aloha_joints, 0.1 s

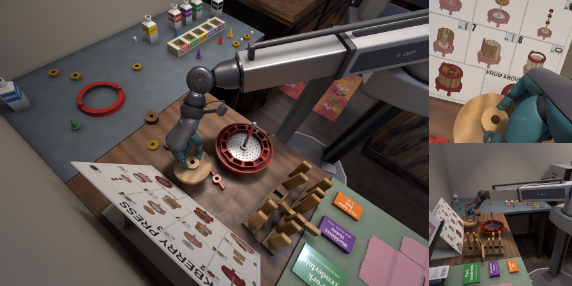R joints 61 78 227 43 -63 -40, 524 -572 94, 19 38 -91, 88 -47 0, 14, tips 15 20 122, 15 66 123, 7 32 75, -8 28 67, -17 30 59. Torso joints 718. Base. Camera 775 -471 641, -53 -9 -85, -33 94 10
[1.071, 1.360, 0.227, 0.757, -1.093, -0.702, 0.15, 0.015, 0.020, 0.122, 0.015, 0.066, 0.123, 0.007, 0.032, 0.075, -0.008, 0.028, 0.067, -0.017, 0.030, 0.059, 0.718, 0.000, 0.000, 0.000]

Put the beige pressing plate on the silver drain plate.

[1.078, 1.425, 0.211, 0.746, -1.167, -0.678, 0.00, 0.017, 0.048, 0.113, 0.019, 0.041, 0.116, 0.007, 0.032, 0.072, -0.008, 0.028, 0.064, -0.016, 0.030, 0.059, 0.718, 0.000, 0.000, 0.000]
